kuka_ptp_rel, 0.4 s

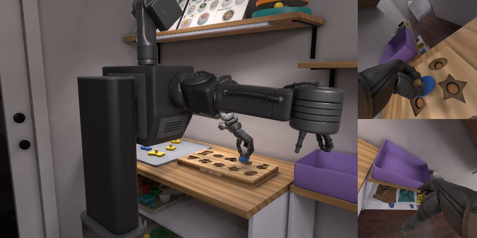R joints 113 97 -116 135 50 -78 74, 402 -400 217, 0 1 -100, 85 -52 0, 81, tips 13 -10 103, 18 89 104, 3 90 105, -11 90 102, -24 88 86. L joints 74 14 -91 70 93 -46 -29, 553 -63 92, 0 1 -100, -21 98 1, 9, tips 12 -28 104, 20 -49 105, 5 -50 105, -9 -35 47, -18 -35 43. Torso joints 816. Base. Camera -526 -718 480, 70 69 -18, 70 -71 -1

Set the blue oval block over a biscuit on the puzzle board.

R: PTP_REL {A1 0.01, A2 -0.17, A3 -0.01, A4 0.05, A5 -0.01, A6 -0.12, A7 0.17}
L: PTP_REL {A1 -3.02, A2 -7.58, A3 2.16, A4 -6.15, A5 3.84, A6 -6.35, A7 -15.49}
L: GRIP(0.0)
